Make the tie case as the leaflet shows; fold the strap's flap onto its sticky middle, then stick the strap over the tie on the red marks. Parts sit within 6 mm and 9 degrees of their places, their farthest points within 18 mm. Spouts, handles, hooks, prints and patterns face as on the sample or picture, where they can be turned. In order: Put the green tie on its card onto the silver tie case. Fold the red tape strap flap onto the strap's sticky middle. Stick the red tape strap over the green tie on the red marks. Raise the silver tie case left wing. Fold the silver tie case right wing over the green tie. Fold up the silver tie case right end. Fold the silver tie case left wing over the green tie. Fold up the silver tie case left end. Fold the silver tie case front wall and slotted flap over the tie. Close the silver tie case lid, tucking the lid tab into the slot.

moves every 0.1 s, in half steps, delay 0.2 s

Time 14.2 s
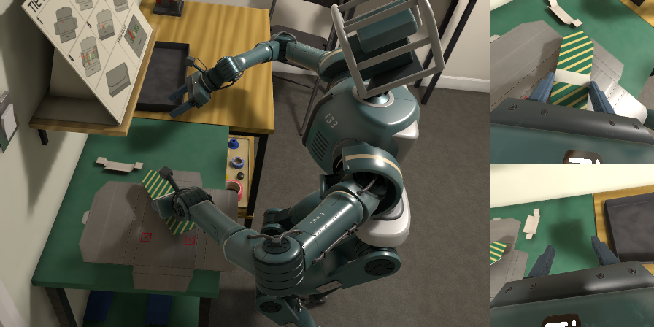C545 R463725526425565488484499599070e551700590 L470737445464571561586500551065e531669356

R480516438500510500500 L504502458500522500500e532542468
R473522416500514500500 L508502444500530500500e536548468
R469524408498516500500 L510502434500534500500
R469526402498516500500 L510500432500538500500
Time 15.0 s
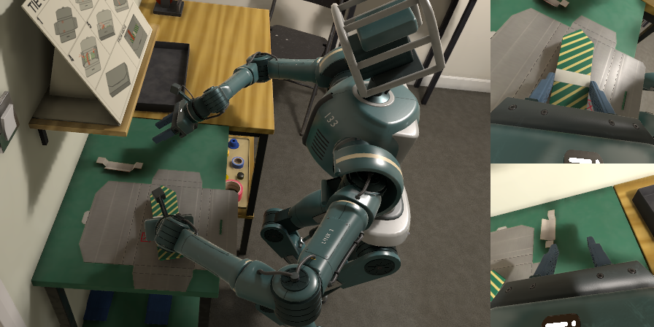C545 R454733496424565501501499600055e527708559 L473737425490570570599499515065e541680348

R486510450500508500500e472468450 L504500472498516502500
R492508474500504500500e484476472 L502500486500508502500
R496504490e494490490 L500500496500504500500
R500500498e498496498
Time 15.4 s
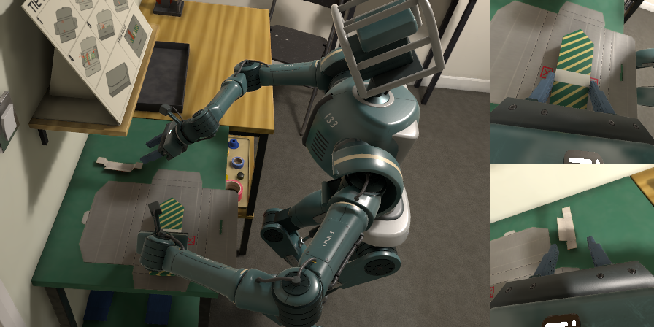C545 R450736482424565507509500600055e521703547 L474737416500571571600500499065e541681348

hold
hold
hold
R486526502500500500494e498492500 L500510530
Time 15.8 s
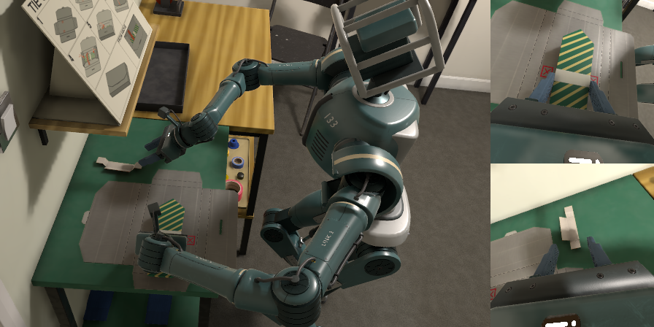C545 R449736482424565507509500600055e521702547 L474737416501571571600500498065e540681348

R474550504500498500488e496496492 L500518558
R472554504e500508492 L501524570
R480544502500498500490e502514492 L500522562
R490528500e500506494 L502520546
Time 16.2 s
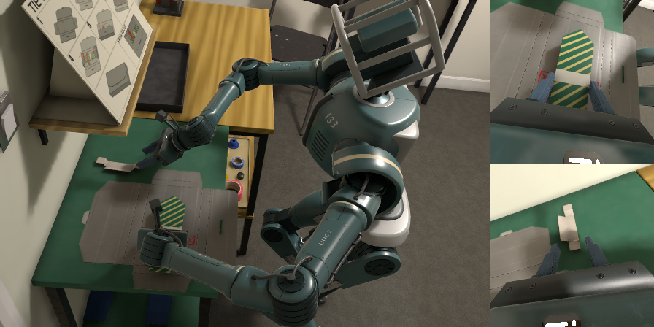C545 R447741482424564507509500600045e520701547 L474739422501571571600500498065e538681349

R494514502500500500491e498494498 L502518530
L500516516
L500514506
L500508500
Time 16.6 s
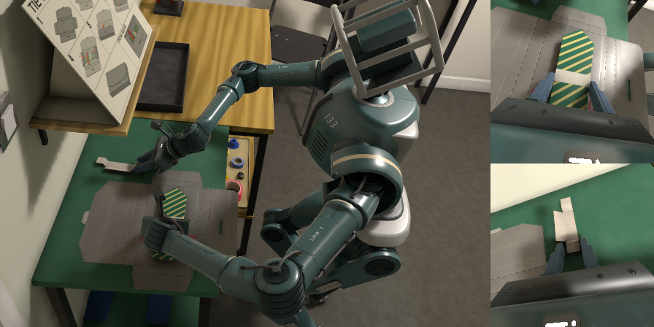C545 R444748483424564506508500600026e520702545 L475744433501571571600500498065e533683353

L500504498
hold
R500502500500500500494 L500502498500502500510
L500502498498502500507
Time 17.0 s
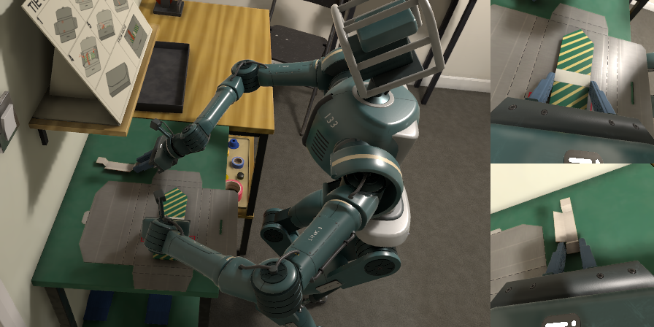C545 R444748483424565506508500600026e520702545 L474746433501570571600500499065e532684354

hold
hold
R500500500500500500495 L500498502500500502511
L500492502
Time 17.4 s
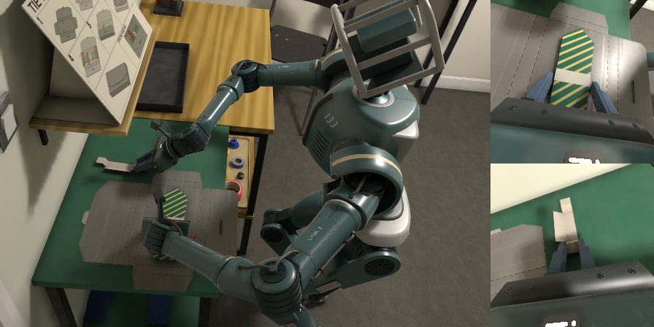C545 R444748483424564506508500600023e520702545 L474746433502571571600500498072e532684354

L500480500500500500509
L500466500
L498458500
L500470500
